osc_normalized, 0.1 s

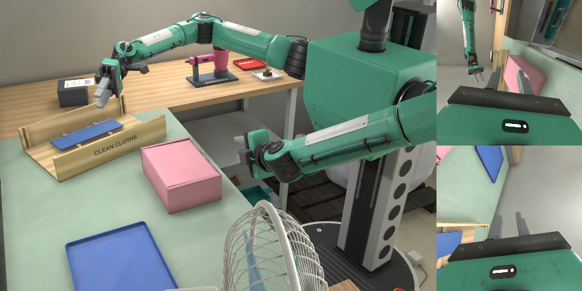R 740 -371 228, 67 68 -30, 13 29 95, 30. L 512 2 174, -13 -93 -34, 3 34 -94, 37. Base. Camera 1077 761 733, -47 -72 -50, -83 55 -1

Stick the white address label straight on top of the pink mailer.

[-0.012, -0.347, -0.014, 0.072, -0.055, -0.240, 0.46, 0.000, 0.000, 0.000, 0.000, 0.000, 0.000, 0.33, 0.000, 0.000, 0.000]
